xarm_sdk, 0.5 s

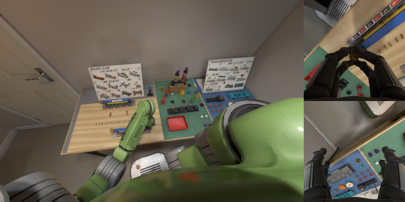R 112 -566 177, 0 0 -100, 68 73 0, 126, tips 18 -74 147, 18 74 147, -18 74 147, -18 -74 147. L 344 -68 99, -1 0 -100, 79 61 0, 0, tips 19 4 146, 18 -5 147, -18 -5 146, -18 5 146. Base. Camera 99 -23 794, 52 -16 -84, -29 -96 0
right.set_servo_cartesian([111.8, -565.8, 177.5, -180.0, 0.0, 136.9])
right.set_gripper_position(850)
right.move_thumb(18.4, -73.8, 146.7)
right.move_index(18.4, 73.6, 146.7)
right.move_middle(-18.4, 73.6, 146.7)
right.move_ring(-18.4, -73.7, 146.7)
left.set_servo_cartesian([343.9, -67.8, 99.0, -179.8, -0.3, 127.9])
left.set_gripper_position(0)
left.move_thumb(18.9, 4.4, 145.8)
left.move_index(18.4, -5.0, 146.7)
left.move_middle(-18.4, -4.9, 145.8)
left.move_ring(-18.4, 4.8, 145.7)
base.move(0.0, 0.0, 0.0)

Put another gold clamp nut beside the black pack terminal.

left.set_servo_cartesian([343.7, -67.4, 99.6, -179.8, -0.1, 67.4])
left.move_thumb(18.0, -19.2, 131.0)
left.move_index(18.4, 31.0, 121.8)
left.move_middle(-18.4, 28.0, 122.9)
left.move_ring(-18.4, -28.1, 122.8)
base.move(0.0, 0.1, 0.0)
